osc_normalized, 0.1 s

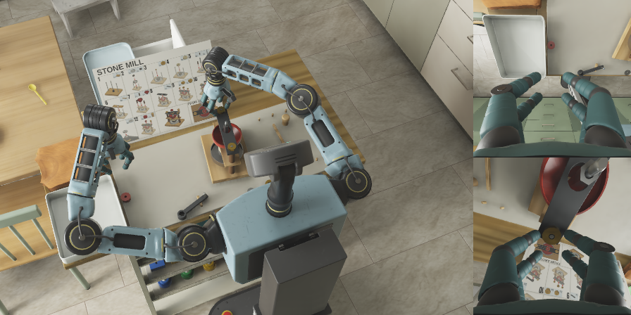R 578 -23 188, 0 0 -100, -31 95 0, 34, tips 18 -25 131, 19 25 131, -19 24 131, -19 -24 131. L 403 360 300, 0 -1 -100, 0 -100 1, 31, tips 19 23 131, 19 -24 131, -19 -24 131, -19 24 131. Base. Camera -532 362 1649, 51 -21 -83, -37 -93 1

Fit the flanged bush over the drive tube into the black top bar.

[-0.004, -0.010, 0.027, -0.001, 0.001, 0.028, 0.40, 0.000, 0.000, 0.000, 0.000, 0.000, 0.000, 0.000, 0.000, 0.000, 0.000, 0.000, 0.000, -0.039, -0.063, -0.027, 0.000, 0.000, 0.023, 0.44, 0.000, 0.000, 0.000, 0.000, 0.000, 0.000, 0.000, 0.000, 0.000, 0.000, 0.000, 0.000, 0.000, 0.000, 0.000]
